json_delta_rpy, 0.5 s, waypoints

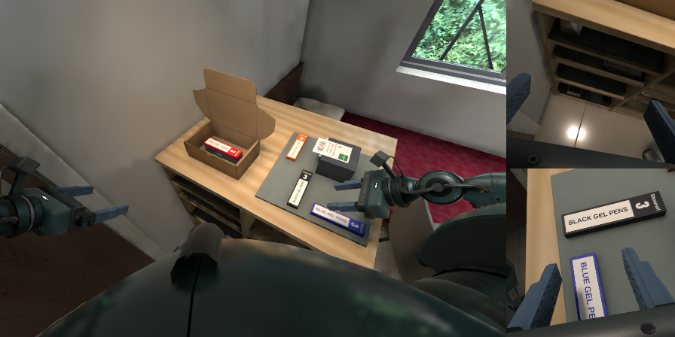R 329 -291 94, 46 54 -71, 76 -65 0, 60. L 409 279 144, 56 -43 -71, -61 -79 0, 110. Base. Head -12 50. Camera 105 -16 541, 63 -13 -77, -21 -98 0

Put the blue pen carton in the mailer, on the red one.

{"right": {"position": {"x": -65.1, "y": -60.4, "z": -3.7}, "rotation": {"roll": 0.0, "pitch": 0.1, "yaw": 0.3}}, "left": {"position": {"x": -0.3, "y": -0.2, "z": -0.1}, "rotation": {"roll": -0.1, "pitch": 0.0, "yaw": 0.0}}, "base": {"forward": -0.1, "left": 0.1, "turn_left": 0.0}}
